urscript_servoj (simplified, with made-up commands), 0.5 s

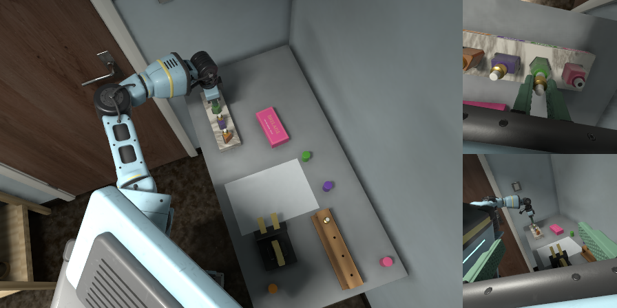R joints 74 31 -22 121 -64 65 -21, 379 -50 441, -15 99 -7, 99 15 -2, 110. L joints 99 124 -97 87 -81 73 164, 110 751 111, -1 0 -100, -37 93 0, 20. Torso joints 439. Base. Camera 365 127 1171, -14 36 -92, 99 11 -11
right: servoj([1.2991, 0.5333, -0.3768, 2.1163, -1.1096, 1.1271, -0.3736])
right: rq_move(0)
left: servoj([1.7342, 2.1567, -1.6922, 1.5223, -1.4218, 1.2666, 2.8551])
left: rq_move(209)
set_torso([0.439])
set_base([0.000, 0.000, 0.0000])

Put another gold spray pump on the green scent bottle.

right: servoj([1.3017, 0.5324, -0.3770, 2.1165, -1.1100, 1.1269, -0.3724])
left: servoj([1.7381, 2.1456, -1.7280, 1.5145, -1.4206, 1.2335, 2.8539])
left: rq_move(232)
